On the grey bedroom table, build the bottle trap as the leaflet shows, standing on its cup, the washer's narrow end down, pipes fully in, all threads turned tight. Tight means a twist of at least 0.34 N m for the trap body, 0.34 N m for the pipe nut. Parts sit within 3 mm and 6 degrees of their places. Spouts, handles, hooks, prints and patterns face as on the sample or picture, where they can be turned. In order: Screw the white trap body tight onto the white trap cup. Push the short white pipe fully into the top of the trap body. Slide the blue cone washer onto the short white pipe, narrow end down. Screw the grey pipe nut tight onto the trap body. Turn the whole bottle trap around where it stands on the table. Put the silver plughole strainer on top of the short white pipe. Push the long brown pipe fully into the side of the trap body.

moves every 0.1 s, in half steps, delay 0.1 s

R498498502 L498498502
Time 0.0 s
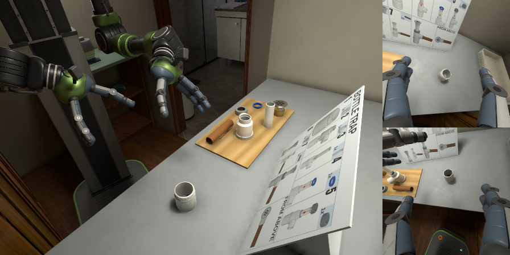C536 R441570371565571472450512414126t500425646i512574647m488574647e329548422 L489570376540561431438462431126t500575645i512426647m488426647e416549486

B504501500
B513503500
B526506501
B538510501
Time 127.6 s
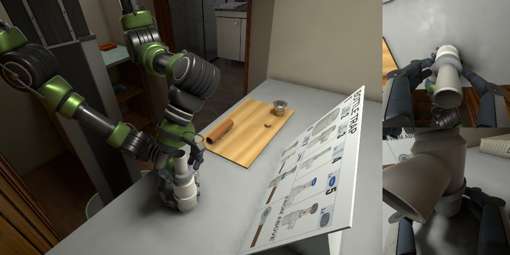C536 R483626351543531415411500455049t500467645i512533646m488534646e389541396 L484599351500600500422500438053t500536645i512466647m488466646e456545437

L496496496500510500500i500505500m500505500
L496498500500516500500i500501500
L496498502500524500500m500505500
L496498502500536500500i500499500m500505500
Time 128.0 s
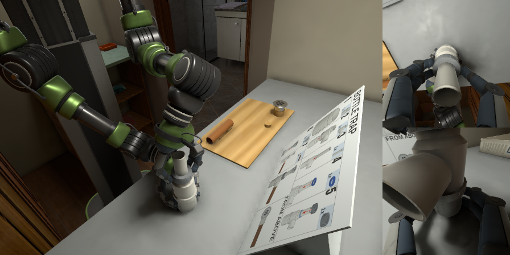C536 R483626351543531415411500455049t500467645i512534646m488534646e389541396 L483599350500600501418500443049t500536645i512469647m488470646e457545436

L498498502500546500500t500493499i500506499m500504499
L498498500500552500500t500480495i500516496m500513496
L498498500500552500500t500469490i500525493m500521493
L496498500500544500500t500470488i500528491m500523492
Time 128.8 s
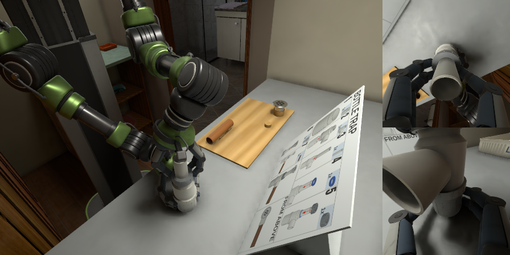C536 R483626350542531415410501456049t500467645i512534646m488534646e389541396 L483599350500600500401501485038t500529643i512469647m488478645e460542429

hold
L496498500
Lt500480494i500523494m500514496
L496498500500498500500t500494499i500507499m500504499
L496498500500496500500t500501500i500499500m500499500
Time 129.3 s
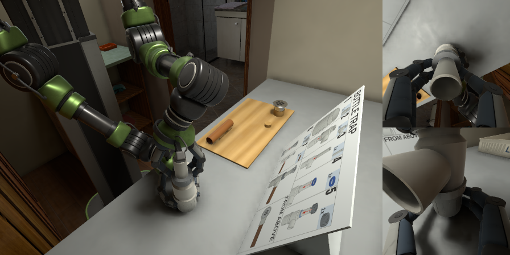C536 R483626350542531414410501457049t500467645i512534646m488534646e390541396 L483599350501600501401501486039t500529644i512469647m488478645e461542429

Lt500502500i500498500m500498500
L498500500498494500500t500503500i500497500m500497500
L498500500498478500500t500505500i500497500m500496500
L498500502500454500500t500507501i500494499m500487500
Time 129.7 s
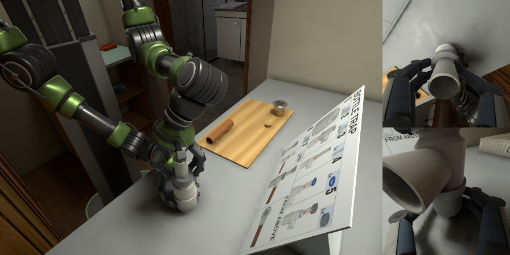C536 R483625351542531415410501456049t500467645i512534646m488534646e389541396 L483598350500600500401501483045t500532644i512465647m488474646e460542429

L498498502500420500500m500485500
L498498504500392500500t500504501i500498499m500485500
L496498504498374500500t500502501i500501500m500494500
L494498504498368500500t500502501m500500501
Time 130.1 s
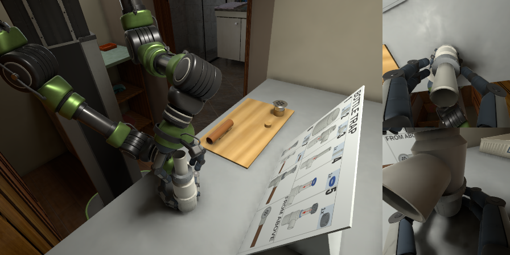C536 R483626351543531415411500455049t500467645i512533646m488534646e389541396 L483599350500600501421501439061t500538645i512460646m488459646e457545435

L494498502498366500500m500503501
L496498500498372500500
L496498498498392500500
L496498498498418500500
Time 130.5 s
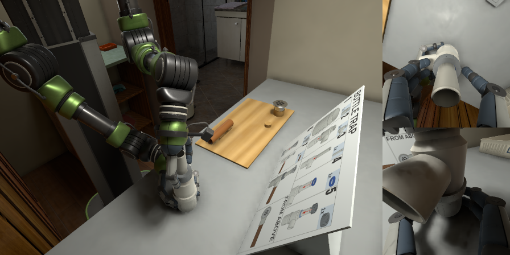C536 R483626351543531415411500455049t500467645i512533646m488534646e389541396 L483599350499600501487501401061t500540646i512462646m488461647e451547445

L496498498498450498500
hold
hold
L498500502500500500500
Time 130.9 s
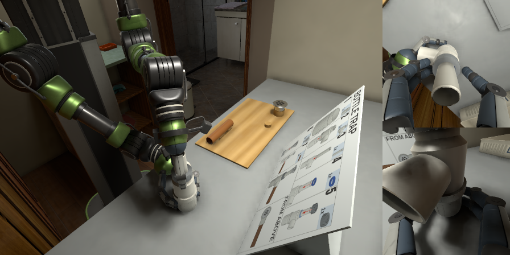C536 R483626351543531415411500455049t500467645i512533646m488534646e389541396 L483598349500600500516500401061t500540646i512462646m488462647e449548448

hold
hold
R498494502t500529491i500475494m500474493 L500498500500504500500t500495500i500505500m500505500
R498492502t500520495i500483497m500482496 L502500500500506500500
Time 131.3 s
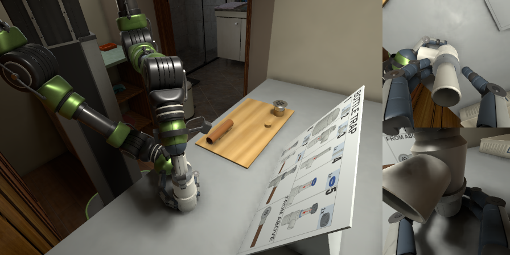C536 R483626351543531415411500455049t500467645i512533646m488534646e389541396 L483599350500600500516500401061t500539646i512462646m488462647e449548448

R498492502500498500500t500507499i500494499m500494499 L502500500t500495500i500505500m500505500
R498494500500496500500t500499500i500501500m500501500 Lt500495500i500505500m500505500
R496498500500496500500t500498500i500502500m500502500 Lt500495500i500505500m500505500
Rt500497500i500503500m500503500 L498498502500502500500t500495500i500505500m500505500
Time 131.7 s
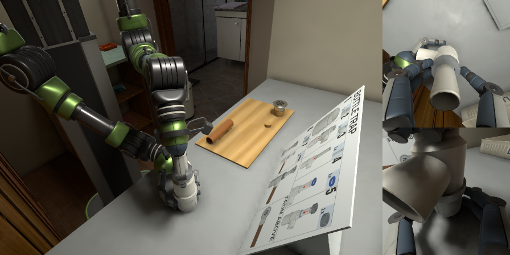C536 R483625351544531416411500454054t500465645i512535646m488536646e386543396 L483599349500600500514500401048t500533646i512468647m488468647e449548447

Rt500497500i500504500m500504500 L498498502500516500500t500500499i500499500m500506500
Rt500493500i500506500m500506500 L498498502500534500500t500497499i500502499m500502499
R498498502m500504500 L498498500500560500500t500493498i500505499m500504499
L498498500500580500500t500488498i500508499m500506498
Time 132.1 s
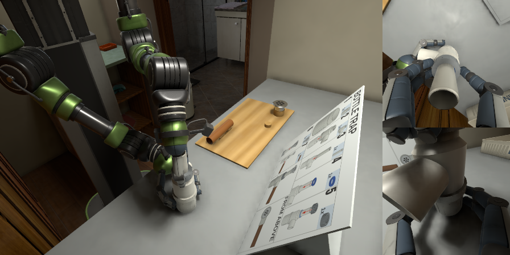C536 R483625351544531416411500453062t500460645i512540646m488540646e386543396 L483599350500600500502500400047t500533645i512468646m488470647e450548447

L498496500500594500500m500508498
L498496500500598500500i500508499
L498496500500600500500
L498498500500598500500
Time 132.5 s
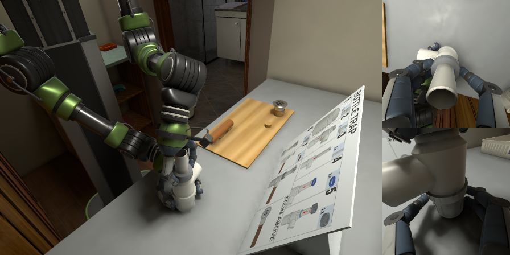C536 R483625351544531416412500453067t500457645i512542646m488541646e386543396 L483599350500600501450501414045t500531645i512468647m488470647e453547443

L498496500500598500500
L498496502500598500500
L498496502500598500500
L498498502500596502500
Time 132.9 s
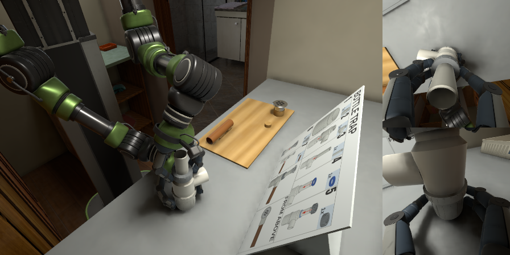C536 R483625351544531416412500453067t500457645i512542646m488541646e386543396 L483599350501600500410501456045t500531645i512469647m488470647e458545435

L498498500500582502500
L498496500500564500500
L498496502500538500500
hold
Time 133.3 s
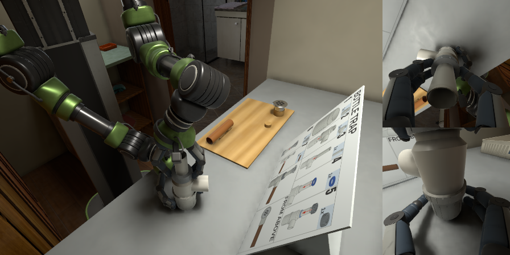C536 R483625351544531416412500453067t500457645i512542646m488541646e386543396 L483599350500600500400500502045t500531645i512469647m488470647e461541427

hold
hold
hold
L498498500500496498500t500495499i500504499m500504499
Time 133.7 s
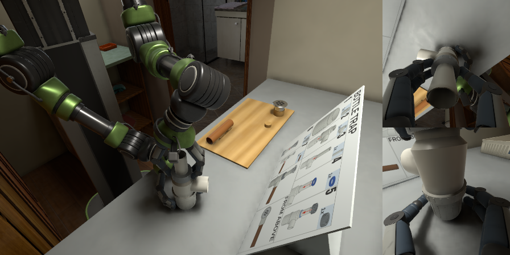C536 R483625351544531416412500453067t500457645i512542646m488541646e386543396 L483599350500600500400500506045t500531645i512469647m488470647e462541426

L498498500500494498500t500501500i500501500m500501500
Lt500502500i500498500m500498500
L498498502500494500500t500503500i500497500m500497500
L498496504500482500500t500503500i500496500m500496500
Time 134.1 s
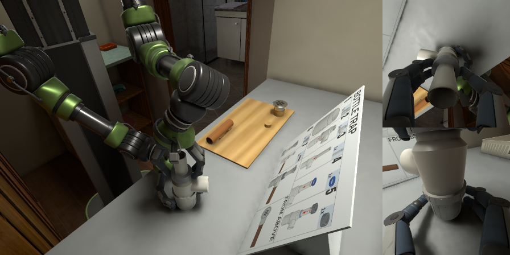C536 R483625351544531416412500453067t500457645i512542646m488541646e386543396 L483599350501600500400501503048t500533645i512467647m488468647e461541426

L500498506500464500500t500506500i500494500m500494500
L500498506500434500500t500505500i500496500
L500498508500408500500
L498498508500390500500
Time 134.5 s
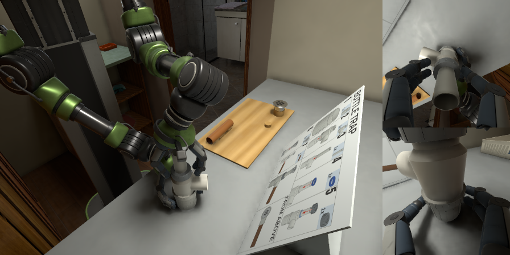C536 R483625351544531416412500453067t500457645i512542646m488541646e386543396 L483599350501600501402501478059t500538645i512462647m488463647e460542429

L496496508500384500500
L494496506498384500500
L494496506498384500500
L494498504498384500500
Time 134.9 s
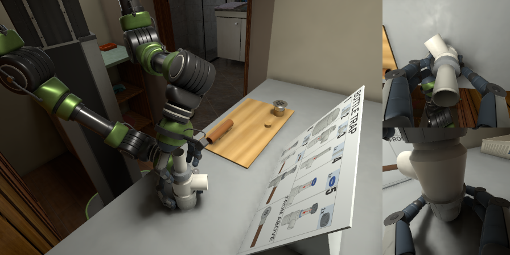C536 R483625351544531416412500453067t500457645i512542646m488541646e386543396 L483598351500600501438501421060t500539645i512462647m488462647e455546440

L494498502498386500500
L492498500498402500500
L492498500498424500500
L494496498500454498500
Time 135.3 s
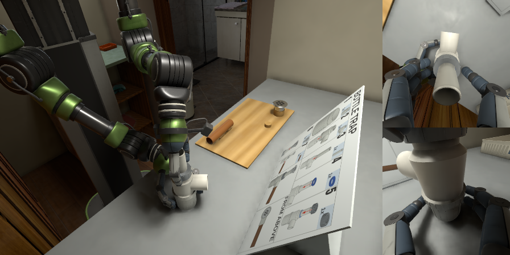C536 R483625351544531416412500453067t500457645i512542646m488541646e386543396 L483598352499600500498500400060t500539645i512462647m488462647e450548448

L496498500
hold
L498500502500500500500
hold
hold
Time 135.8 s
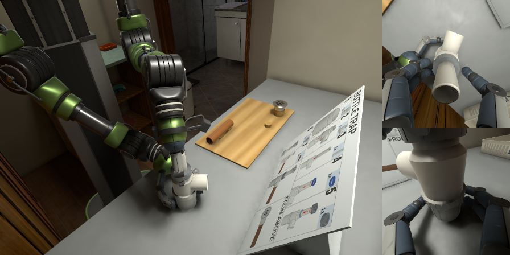C536 R483625351544531416412500453067t500457645i512542646m488541646e386543396 L482598351500600501512501401060t500539645i512462647m488462647e449548449

L498498502
hold
L498498500500502500500t500495500i500505500m500505500
L500498500498504500500
L500498500498506500500t500495500i500505500m500505500
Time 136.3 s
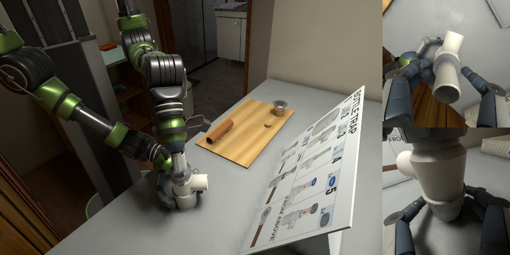C536 R483625351544531416412500453067t500457645i512542646m488541646e386543396 L482598351500600500511500401054t500536645i512465647m488465647e449548449

L500498500t500495500i500505500m500505500
Lt500495500i500505500m500505500
Lt500495500i500505500m500505500
L498498502500510500500t500501500i500501500m500506500
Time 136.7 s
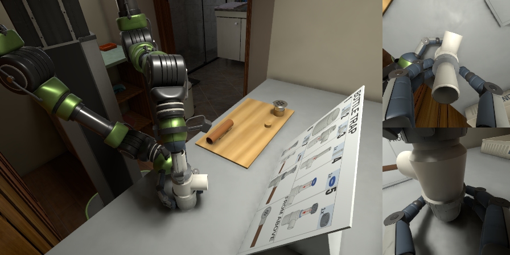C536 R483625351544531416412500453067t500457645i512542646m488541646e386543396 L483598351500600500509500400047t500532645i512468647m488469647e449548449

L498498502500526500500t500497499i500503499m500503499
L498500502500554500500t500493498i500506498m500505498
L498500500500580500500t500488497i500508498m500506498
L498498500500600500500
